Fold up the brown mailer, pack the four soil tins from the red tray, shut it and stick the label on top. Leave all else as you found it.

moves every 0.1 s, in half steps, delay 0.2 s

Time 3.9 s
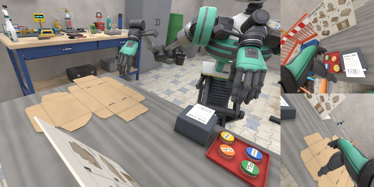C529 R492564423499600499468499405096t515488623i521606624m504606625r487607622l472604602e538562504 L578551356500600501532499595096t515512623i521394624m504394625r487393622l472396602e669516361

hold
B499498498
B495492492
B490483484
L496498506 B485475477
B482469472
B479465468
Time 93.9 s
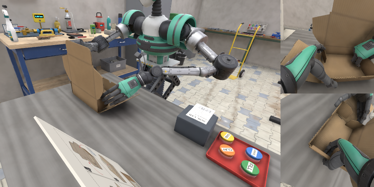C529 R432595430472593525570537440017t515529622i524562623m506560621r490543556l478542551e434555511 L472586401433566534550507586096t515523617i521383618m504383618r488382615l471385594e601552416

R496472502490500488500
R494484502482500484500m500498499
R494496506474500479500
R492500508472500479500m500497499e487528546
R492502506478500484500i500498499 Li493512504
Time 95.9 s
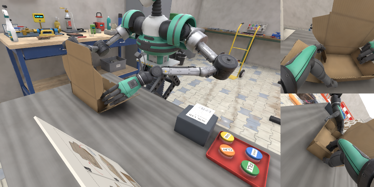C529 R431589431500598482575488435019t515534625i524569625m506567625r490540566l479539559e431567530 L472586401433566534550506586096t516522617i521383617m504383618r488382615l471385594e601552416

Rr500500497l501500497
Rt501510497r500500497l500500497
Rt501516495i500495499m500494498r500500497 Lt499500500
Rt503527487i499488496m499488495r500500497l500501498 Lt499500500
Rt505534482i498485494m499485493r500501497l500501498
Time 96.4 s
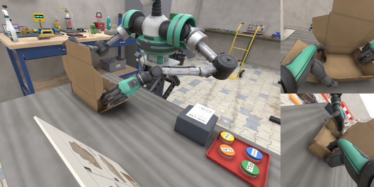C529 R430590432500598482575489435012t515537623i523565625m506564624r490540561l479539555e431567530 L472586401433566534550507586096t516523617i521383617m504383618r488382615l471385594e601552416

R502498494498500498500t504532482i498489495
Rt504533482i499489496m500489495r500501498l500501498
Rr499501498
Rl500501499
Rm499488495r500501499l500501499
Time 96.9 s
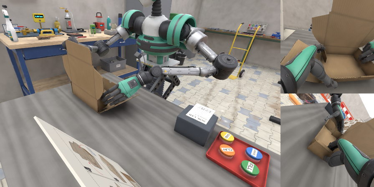C529 R430590432500598482575488435003t516541622i523559623m506559623r490541558l479540552e431567530 L472586401433566534550506586096t515523617i521383617m504383618r488382615l471385594e601551416

Rr500501499
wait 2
R504512494t503529485i498490497m498489495 Lt501500500
R504524494t502524488i498493498m499491496 Li493513504
R504534494t501521490i499495498m499493497 Lt502500500
R504544494t502519491m500494497 Lt501500500
R504544496t501518493m499495498 Lt499500500
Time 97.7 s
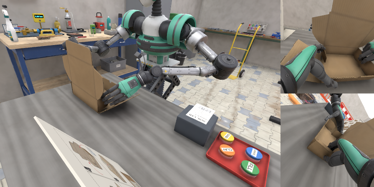C529 R430590432500598480575487435003t516541623i523559624m506559623r490543556l478542551e431567530 L472586402433566534550506586096t516523617i521383617m504383618r488382615l471385594e601551416

R504544496t501517493i499496499m500496498
Rt501516494i499497499m500496499
Rt501515494m500497499
Rt501511496i500498499
R504540496t500504499i500499500m500499500
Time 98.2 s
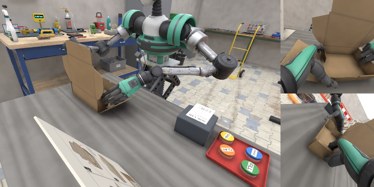C529 R430590431499598479575487435004t516540623i523559623m506559623r490543555l478542551e432568531 L473586402433566534550507586096t515523617i520383617m504383618r488382615l471385594e601552416

R504536496t499500500i500501500m500501500 Li494513504
R502532496t500499500i500502500r500500501
R502530498t500500499i500502500m500502500 Li494512504
Rt500500499i500502500m500503500
R500530500t500500499i500503500m500503500
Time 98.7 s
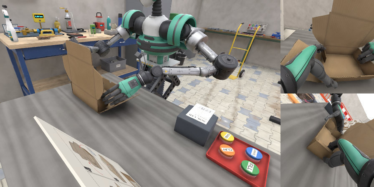C529 R431591431499598479575487435010t516535623i523561623m506560623r490543554l478542550e432568531 L473586402433566534550507586096t515523617i521384618m504383618r488382615l471385594e601552416

R500522500i500503500m500503499 Li494511504
R500512500m500501500
R500502500r500500503
R498494500
R498492500t501502500i500499500 Li493510503
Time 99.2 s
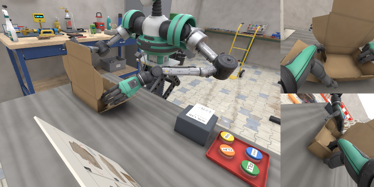C529 R431591431500598480575487435016t516534623i523566624m506565623r490543555l478542550e432568530 L473586401433566534550507586096t515523617i521384618m504383618r488382615l471385594e601552416

Rr500500499
Ri500498500m500498499 Li493509502
Ri500497500
Rt499498501i500503501m500502501r500497510l501497509 Li493508502
Rt499502500i500501501m500500501r500497509l501498508 Li493508503
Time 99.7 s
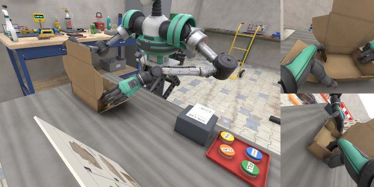C529 R431589431500598482575488435016t516534623i523566624m506565624r490543556l478542551e431567530 L472586401433566534550507586096t515523617i522385618m504383618r488382615l471385594e601552416

Rt500507498i500498500m500497500r500499504l500499503
R498504498t501509497r500500497l500500498 Li493508503
Rt501509498i499495499m499494499r500500497l501500497
Rt500508498r500500497l501501498 Li492507502
Rr500500497l501501498
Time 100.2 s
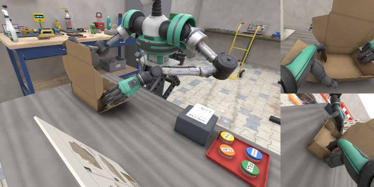C529 R431590431500598482575488435014t516536623i524566625m507565624r490540562l479539556e431567530 L472586402433566534551506586096t515523617i522384618m504383618r488382615l471385594e601552416

Rt500508497i500497499l500500498
Rm500496498r500501497l500500498
Rl500501498
Rm500496499
Ri500498500r499501499l500501499 Li492507502
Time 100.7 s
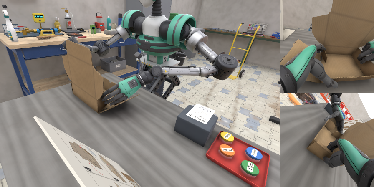C529 R431590432500598482575488435010t515537623i523564624m506563624r491541558l479540552e431567530 L472586402433566534551507586096t515523617i521384618m504383618r488382615l471385594e601552416

hold
Rr499501499l500501499
Rt501508498r500501499 Li492506501
R500500496502500500500t500506499m500497499
R502498494508500502500t500502500i500499500m500499500
R502496494514500506500t500499500i500501500m500501500r500499501l500499501 Li492506502
R502494494518500508500t500499499i500502500m500501500
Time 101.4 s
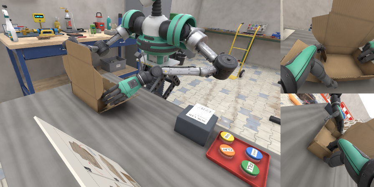C529 R431589431500598483575488435010t515537623i523563625m506562624r490543556l478542551e431567530 L472586402433566534551507586096t515523617i521384617m504383618r488382615l471385594e601552416

R500494494520500508500t500499499i500502500m500502500
R500496492528500511500t500499499i500502500m500502500
R500500492536500515500
R500512494530500515500m500500499
R498522496516500510500 Li492506502
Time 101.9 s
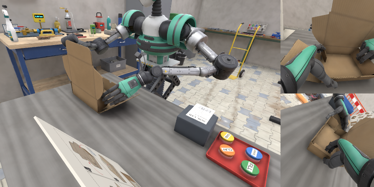C529 R431588431492600502575507435018t515533623i524567625m506566625r490542557l478541551e431561522 L472586402433566534551507586096t515523617i521383617m504383618r488382615l471385594e601552416

R498528498506500506500t500501500
R498526498504500504500
R498520498
hold
Ri500499499 Li492506502
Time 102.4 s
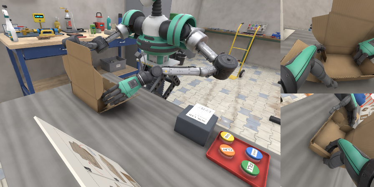C529 R431592431485598513574520436019t515533623i524567625m506566624r490542555l478541551e432558516 L473586402433566534551507586096t515523617i521383618m504383618r488382615l471385594e601552416

R496510500502502500500
hold
Rm499499500r500500503
Rt500502500i500500501m500499500r500498512l501498508
R496514500t502517495i499493499m500492498r500499509l501498506
